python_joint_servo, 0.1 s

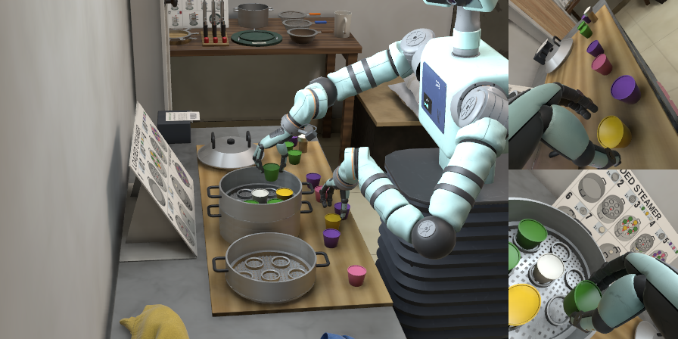R joints 64 23 -54 101 71 -125 119, 500 -10 168, 0 -1 -100, 99 -10 0, 34, tips 13 14 104, 18 61 106, 4 60 105. L joints 33 42 -49 127 70 -79 27, 337 56 77, 0 0 -100, -38 92 0, 56, tips 12 -5 105, 18 -73 106, 3 -74 105. Torso joints 283. Base. Camera 704 1670 999, -8 -89 -44, -100 9 1
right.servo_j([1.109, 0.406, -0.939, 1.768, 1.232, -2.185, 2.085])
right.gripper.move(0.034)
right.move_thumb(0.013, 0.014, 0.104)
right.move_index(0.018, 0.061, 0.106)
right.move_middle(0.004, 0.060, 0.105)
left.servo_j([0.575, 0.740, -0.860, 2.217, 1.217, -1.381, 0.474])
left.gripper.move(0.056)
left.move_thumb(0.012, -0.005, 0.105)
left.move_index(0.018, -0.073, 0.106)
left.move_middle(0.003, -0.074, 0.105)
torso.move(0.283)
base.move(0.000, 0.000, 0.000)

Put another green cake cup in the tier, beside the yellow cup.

right.servo_j([1.080, 0.391, -0.965, 1.739, 1.160, -2.140, 2.088])
right.gripper.move(0.019)
right.move_thumb(0.015, 0.031, 0.101)
right.move_index(0.017, 0.050, 0.103)
right.move_middle(0.004, 0.054, 0.104)
left.move_index(0.018, -0.074, 0.106)
